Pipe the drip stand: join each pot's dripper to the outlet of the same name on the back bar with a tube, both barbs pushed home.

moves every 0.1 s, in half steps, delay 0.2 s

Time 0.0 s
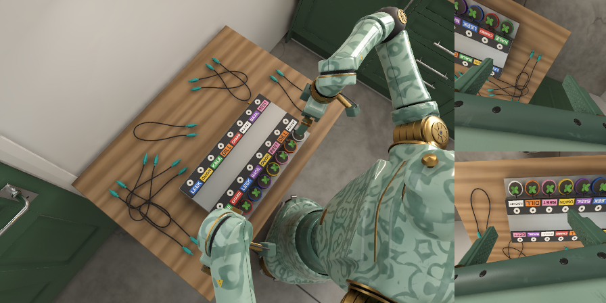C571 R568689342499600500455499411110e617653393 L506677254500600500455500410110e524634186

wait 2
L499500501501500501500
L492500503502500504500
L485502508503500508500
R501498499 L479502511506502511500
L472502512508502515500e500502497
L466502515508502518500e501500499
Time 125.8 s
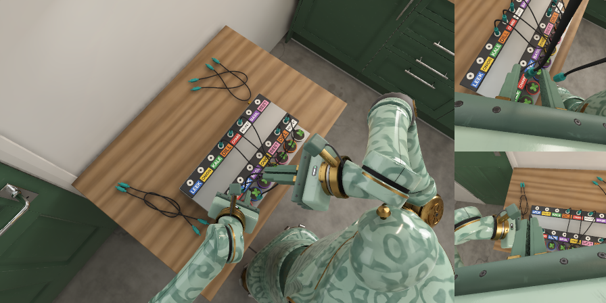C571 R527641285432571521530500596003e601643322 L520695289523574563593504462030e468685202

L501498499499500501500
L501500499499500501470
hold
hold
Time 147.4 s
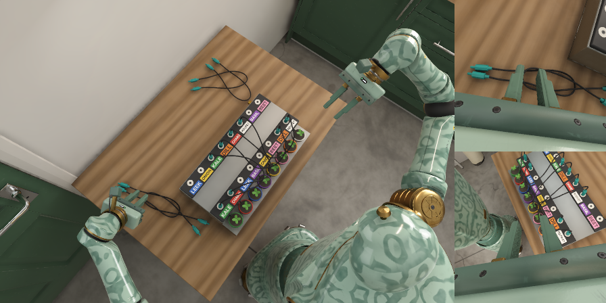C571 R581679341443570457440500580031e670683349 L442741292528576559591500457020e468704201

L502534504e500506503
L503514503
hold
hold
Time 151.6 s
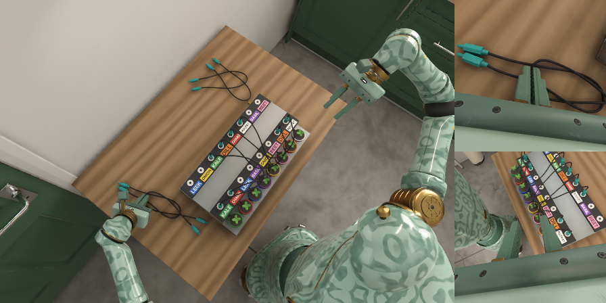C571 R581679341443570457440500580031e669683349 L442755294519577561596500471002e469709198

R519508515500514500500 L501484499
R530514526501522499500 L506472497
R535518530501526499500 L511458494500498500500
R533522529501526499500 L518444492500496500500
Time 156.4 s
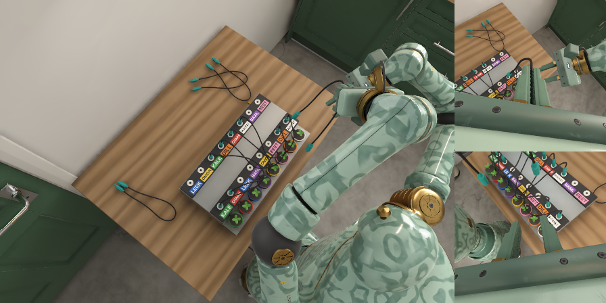C571 R586689348434571473462500593031e681688343 L573639336498572570600499504003e531638255

hold
hold
L500500500
hold
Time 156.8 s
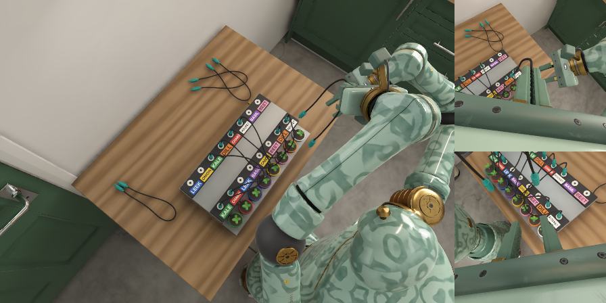C571 R586689348434571473462500593031e681688343 L574638336498571570600499504003e532638255

hold
hold
hold
hold
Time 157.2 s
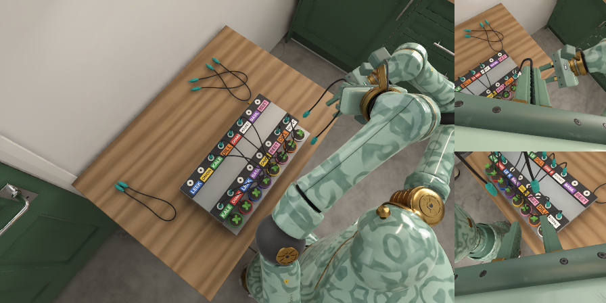C571 R586689348434571473462500593031e681688343 L574639336498571570600499504003e532638255

hold
hold
hold
hold
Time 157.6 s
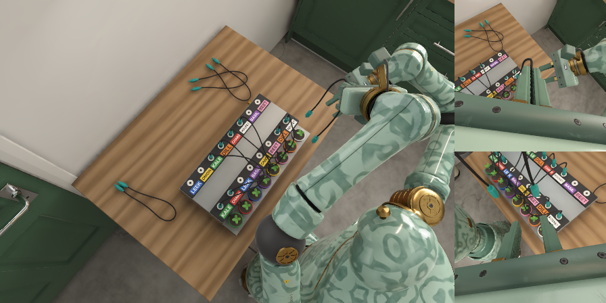C571 R586689348434571473462500593031e681688343 L574639336498571570600499504003e532638255

hold
hold
hold
hold
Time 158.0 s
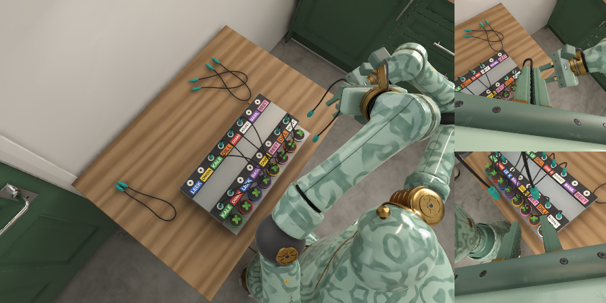C571 R586689348434571473462500593031e681688343 L574639336498571570600499504003e532638255

hold
hold
hold
hold
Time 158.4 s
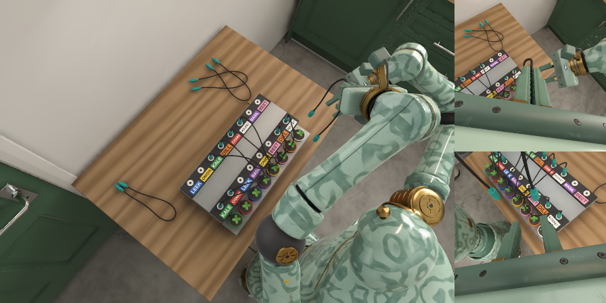C571 R586689348434571473462500593031e681688343 L574639336498571570600499504003e532638255

hold
R489502500
R473504502499500504500
R456508500497500506500
R449508496497500506500
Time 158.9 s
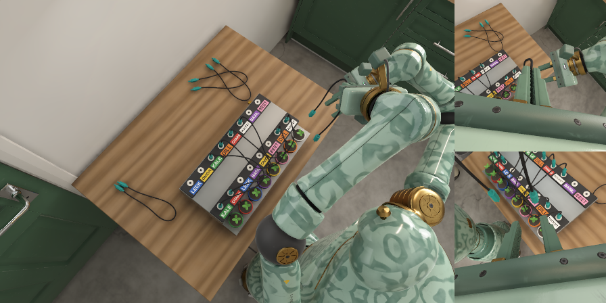C571 R584689348434570473462500593031e680688344 L574639336498571570600499504003e532638255

R453504491
R460500487
R471500487
R481500491
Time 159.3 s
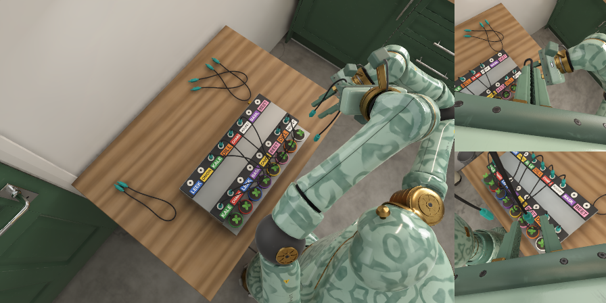C571 R574690347432568472462500593031e673689348 L574639336498571570600499504003e532638255

hold
hold
hold
R499498499500500500470
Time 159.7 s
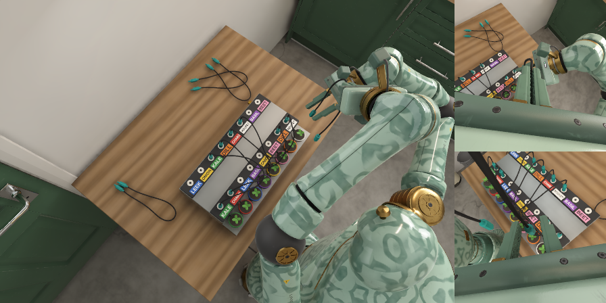C571 R571690346432568472462500593031e671689349 L574639336498571570600499504003e532638255

hold
hold
hold
hold
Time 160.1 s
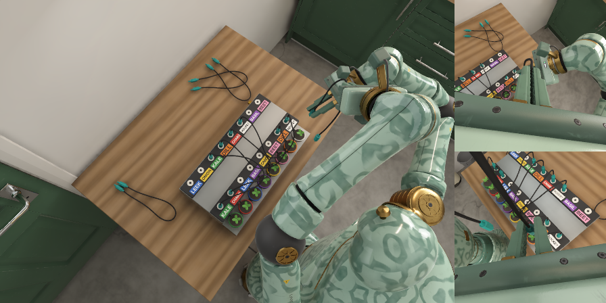C571 R571690346432568472462500593013e671689349 L574639336498571570600499504003e532638255

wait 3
R501490499 L501502496
R501476499501500499500 L501506493
R500450497503500497500 L500516486
R498420496503500494500 L499526480
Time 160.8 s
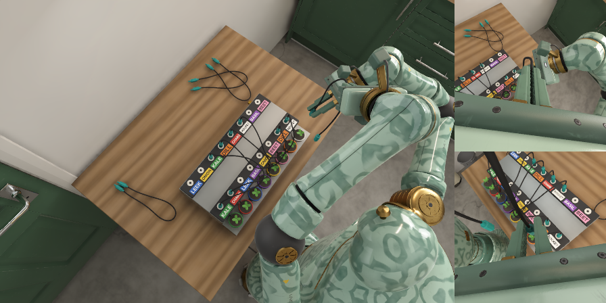C571 R571688346432568472462500593013e670688349 L574639336498571570600499504003e531639255

R498398496e459442505 L498532476e465514502
R500386494 L499534475e468514502
R501382496 L502530477499500501500e475512501
R501382496 L502522483
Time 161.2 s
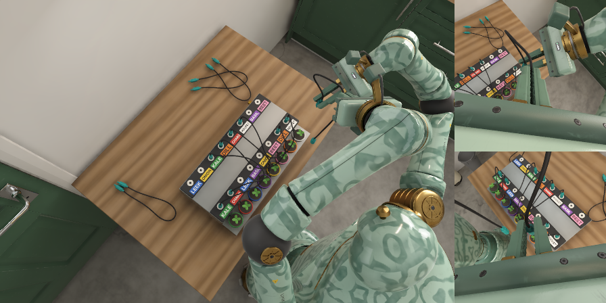C571 R571669345435571473462500592013e663677350 L574646332498571570600499504003e524641255

R500382494 L501512490500500500527
R498384496
R498386496500500500500 L500500497
R501390496
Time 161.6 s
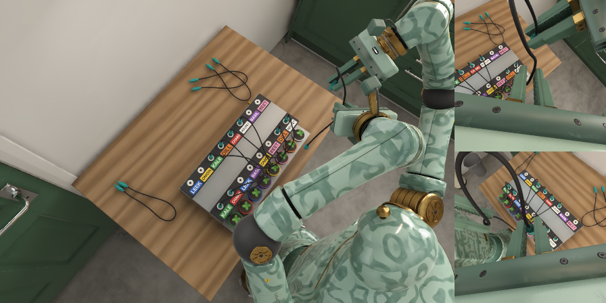C571 R571645344435571473462500592013e653662348 L574649330497571570600500504030e522642255

R501408496 L500504494
R500434497 L500510489
R499462499 L502526480
L503544473500498500500
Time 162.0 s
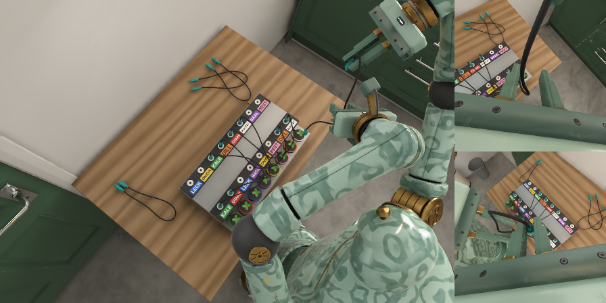C571 R572626344435571473462500592013e644647340 L574650329497571570600500504030e521642255

R500496500 L503564470
L504580476500496500500
L504592484500494500500
L503598491500494500500
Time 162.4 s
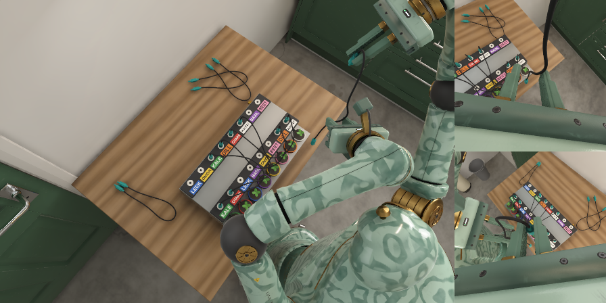C571 R572624344435571473462500593013e643645338 L574663324496571571600500506030e515647256

R501500499 L505602494499494501500
L505602494499494501500
L506598497500494500500e492550529
L501594501e495548526
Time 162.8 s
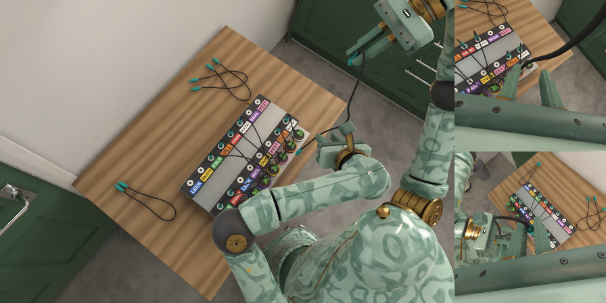C571 R572624344435571473462500593013e643645338 L575684322493571570599500510030e512655261

L500588508500496500500e498548526
L499578516e501544523
L499560516
L498540511
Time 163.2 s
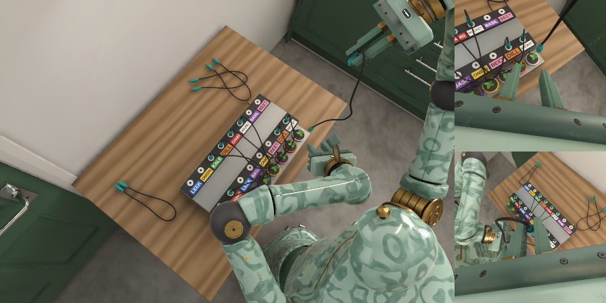C571 R571624344435571473462500593013e643645338 L575703324491570571599500513030e511665266

L499520507
hold
hold
hold
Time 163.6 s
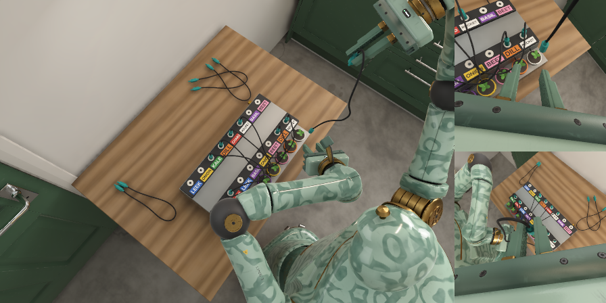C571 R572624344435571473462500593013e643645338 L575709326491570570599500513030e511668267

hold
hold
hold
hold
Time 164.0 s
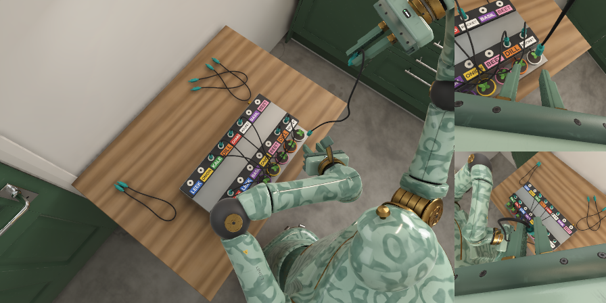C571 R572624344435571473462500593013e643645338 L575709326491570570599500513030e511668267

hold
hold
hold
hold
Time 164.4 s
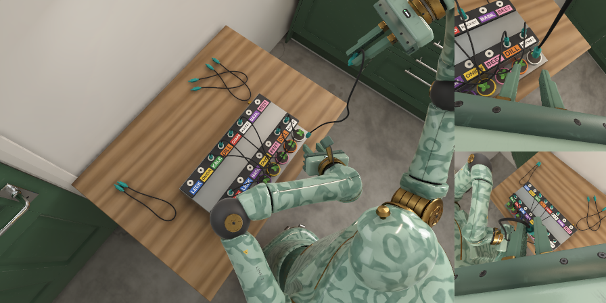C571 R572624344435571473462500593013e643645338 L575709326491570570599500513030e511668267

hold
hold
hold
hold
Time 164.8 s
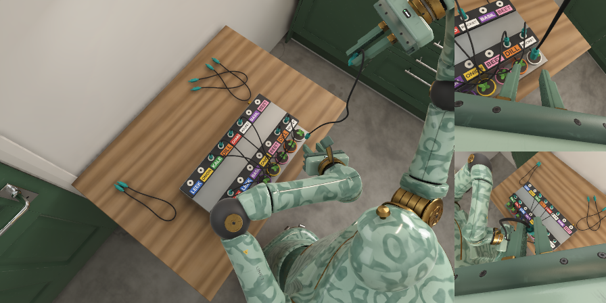C571 R572624344435571473462500593013e643645338 L575709326491570570599500513030e511668267

hold
hold
hold
hold
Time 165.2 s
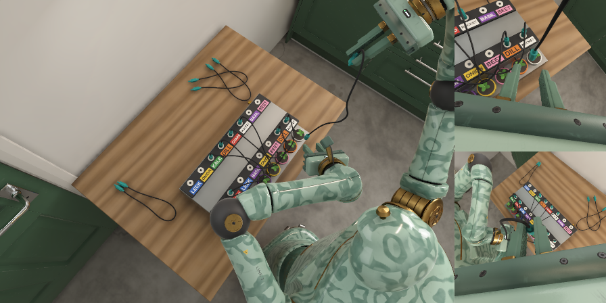C571 R572624344435571473462500593013e643645338 L575709326491570570599500513030e511668267

hold
hold
hold
hold
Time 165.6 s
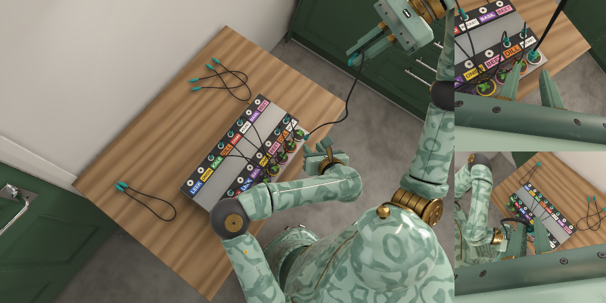C571 R572624344435571473462500593013e643645338 L575709326491570570599500513030e511668267

hold
L499512510e503496500
L496524524e501500501
L494522538501500499500e503510506
L493514545e506514508
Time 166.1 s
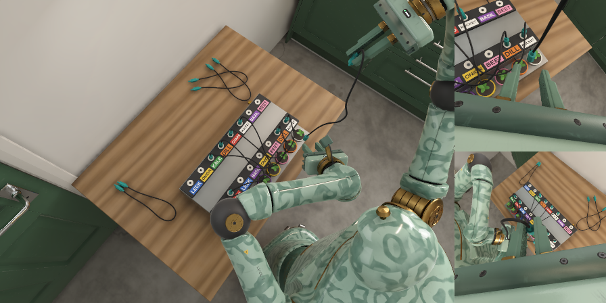C571 R572624344435571473462500593013e643645338 L574711328491570570599500513030e512668267

L494506541e506514508
L498500528
L499500513
hold
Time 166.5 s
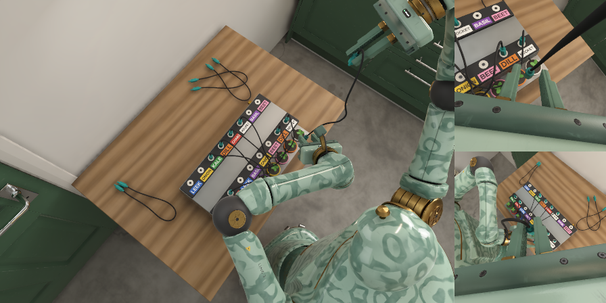C571 R572624344435571473462500593013e643645338 L573713337491570571599500513030e513671269

hold
L500498500500500500470
hold
hold
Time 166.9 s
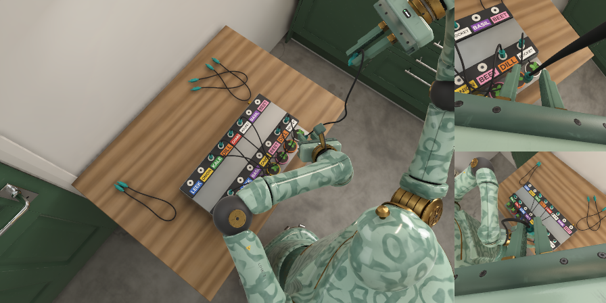C571 R572624344435571473462500593013e643645338 L573713337491570571599500513028e513671269

hold
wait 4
R503500500 L498498496
R510502510 L491490489500494500500
R522508523500498500500 L480478478500488500500
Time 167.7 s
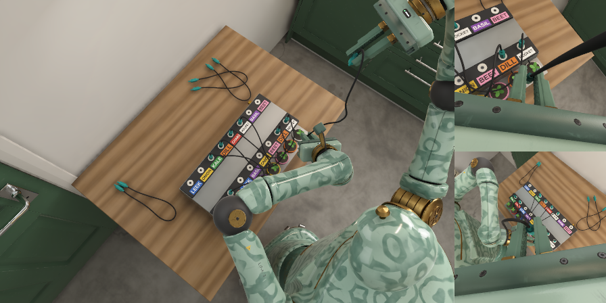C571 R572624344435571473462500593013e643645338 L573713337491570571599500513012e513671269

R541514544499496501500 L461460463500480500500
R557522562 L443444446499472501500
R566528573499496499500 L433436437499464501500
R562534572499494499500 L429436433499462501500
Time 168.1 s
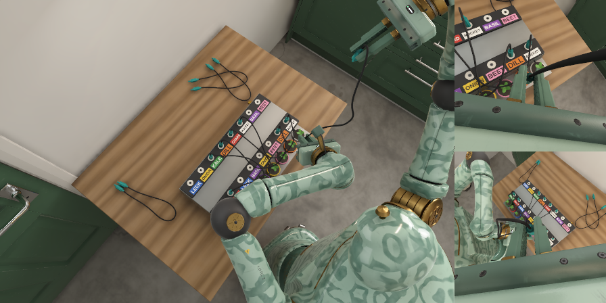C571 R578626351435570472460500592013e648647339 L567707332484570570597499523012e509664264

R540546560 L420448430497462500500
R513560545501496499500 L412464430497462500500
R481578529501496499500 L408484435499460501500
R458590515501494499500 L408502440499460501500
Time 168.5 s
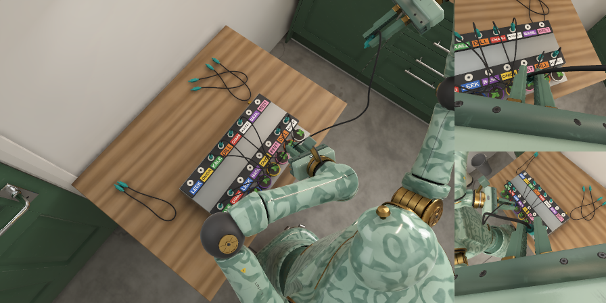C571 R588635365436570470458501591013e652651342 L551696318467570563588499547012e503653253

R447596510 L425530463499462501500
R444596507500496500500 L447556486497462500500
R446596507500496500500 L468582508497468500500
R447596510501494501500 L479594522500474500500
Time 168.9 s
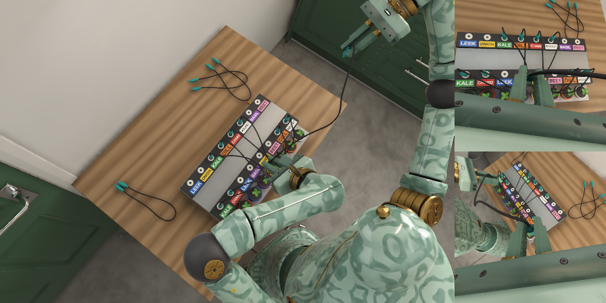C571 R579654368438571468455500589013e653664349 L535698308451571551572499569012e499652248

R445596509 L484596523500484500500e510540539
R444596507500496500500 L482586519e508530527
R445594506500496500500 L483570512e499520513
R445594506500494500500 L486554509e496522510
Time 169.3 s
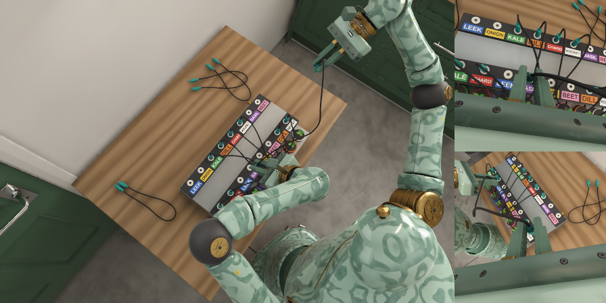C571 R568674371438571466452500588013e650675353 L530718313443571542560500580012e501660256

R445596509500496500500 L492538506e497512506
R445596509500496500500 L496522504e503506506
R446596507501496501500 L499508501e501500501
R445594506501496501500
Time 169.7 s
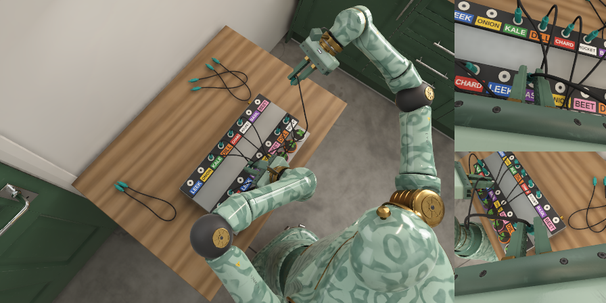C571 R556695373440571463449501586013e644684355 L527728315444571542560500580012e501663258

R443592499500496500500
R442584492
R443572479
R445560470501500501500
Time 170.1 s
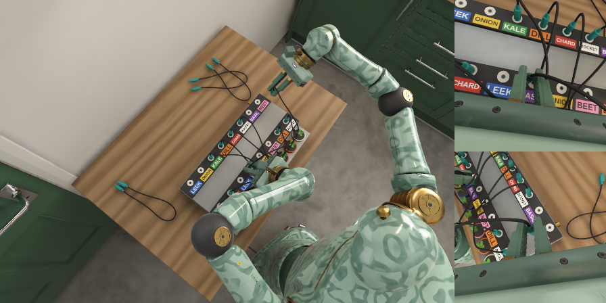C571 R544714373441571461446501584013e635693355 L527729315444571542560500580012e501663258

R454546470
R465536476
R477522484
R488512489
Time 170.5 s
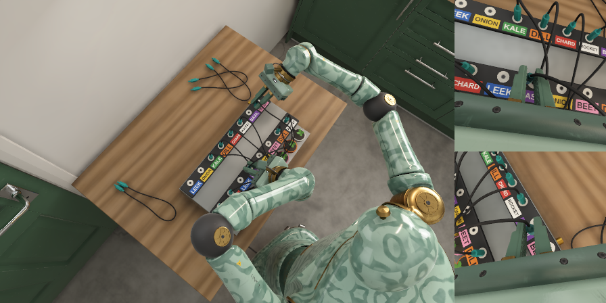C571 R533726368441571461445500584013e629699355 L527729315444571542560500580012e501663258

R496504496
hold
hold
hold
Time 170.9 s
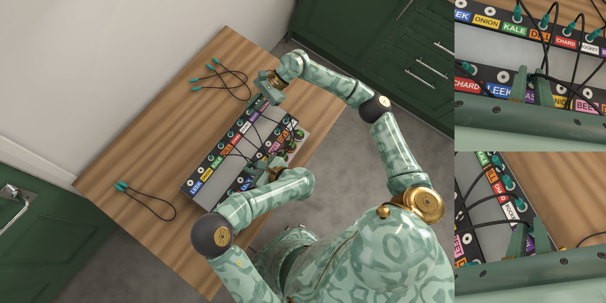C571 R531729367441571461446500584013e627700354 L527729315444571542560500580012e501663258

R500494500 L501502499
R499492501 L504506501
R496492502 L509506508
R496496502 L510502515
L512500519
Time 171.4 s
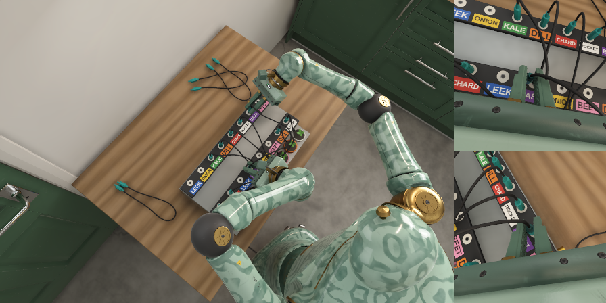C571 R530728367441571461446500584013e627699354 L527730315444571542560500580012e502663259

R500498500 L512500519
L507498510503500500500
L501496499
L495496490
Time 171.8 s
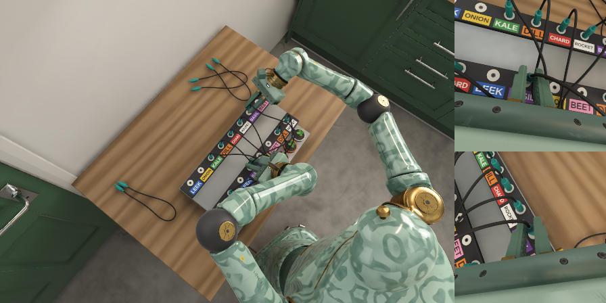C571 R530728367441571461446500584013e626699354 L529730319444571542560500580012e504664261

L495496487
L497498492
hold
L500500497
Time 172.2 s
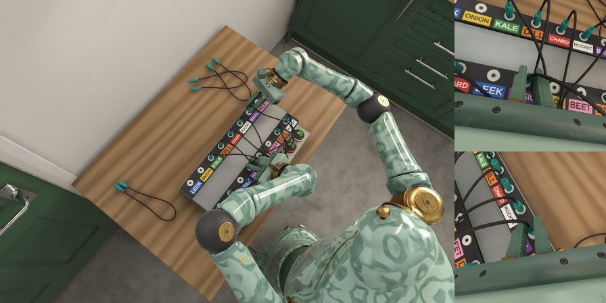C571 R530728367441571461446500584013e626699354 L529729318444571543560499580012e503664260

hold
hold
R501502499
R501506499
R501510499 L500504500
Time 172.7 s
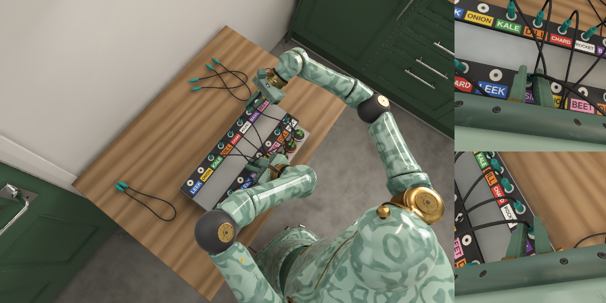C571 R530728367441571461446500584013e626699354 L529730317444571543560499580012e503664260

R501514499 L500512500
R500518500 L500520500499500499500
R500524500501500499500 L497524500497500497500
R497532500501500496500 L496532502
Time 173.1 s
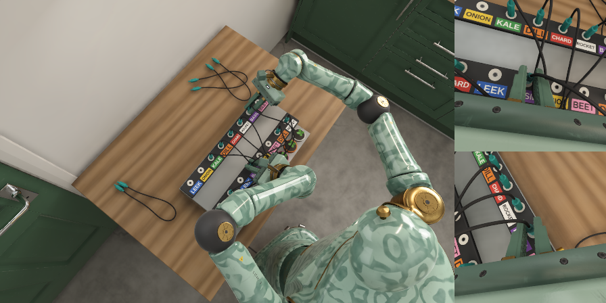C571 R530730367440570462446500584013e626700354 L529731317444571543560499580012e503665260

R496538502503500494500 L496538502496500496500e502512507
R496540502501500493500 L494540503e504508507
R496536502 L494536503e503508506
R496538502 L494538503493500496500
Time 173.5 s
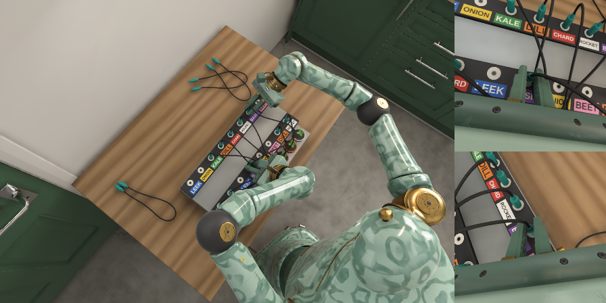C571 R530732367440571463446499584013e626701354 L529733317444571543560499580012e504664261

hold
hold
hold
R497526500 L496526502
R499516501498498496500 L497516500496500496500
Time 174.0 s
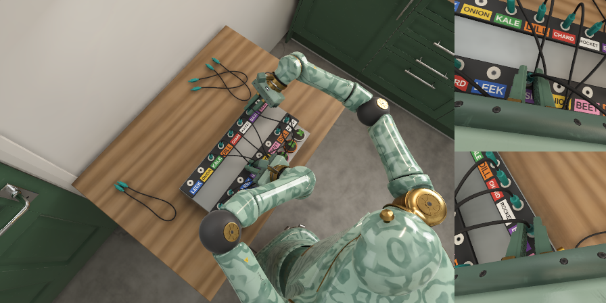C571 R530732367440571463446499584013e626701354 L529733317443570543560499580012e504664261

R500506500497498497500 L499506499499500499500
R501496499499500499500 L500496497
R501494499 L500494497
hold
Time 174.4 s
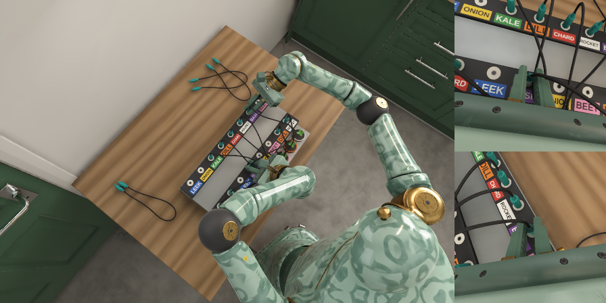C571 R530732367441571461445500584013e626701354 L529733317444571543560499580012e504663261

hold
R501496499500500500518 L500496497500500503518
hold
R506494500 L505496494
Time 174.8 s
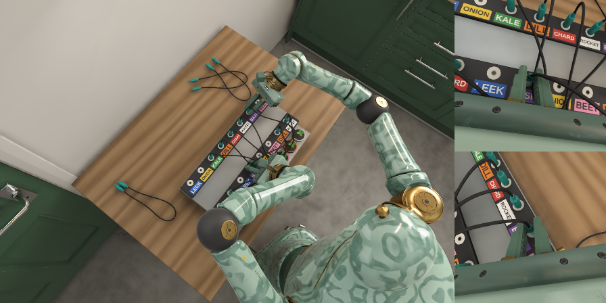C571 R530732367441571461445500584013e626701354 L529733318444571542560499580012e504663261

R511494505 L511492491
R524478515 L524476484
R536458523 L535458475
R550440531 L548438463
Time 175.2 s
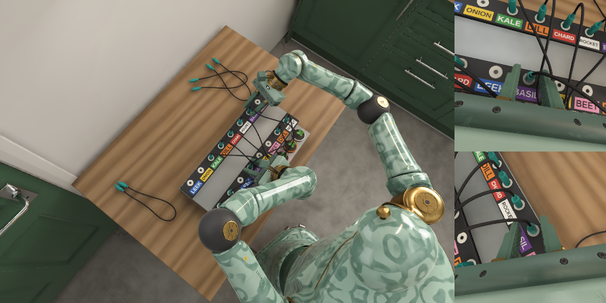C571 R531731368441571461445500584031e628700354 L530731316443571542560500580030e506661260

R559428536 L555424459
R565420539 L560416454497502500500
R566418535499502501500 L554418455497504500500
R569418521500504500500 L527436457500510500500
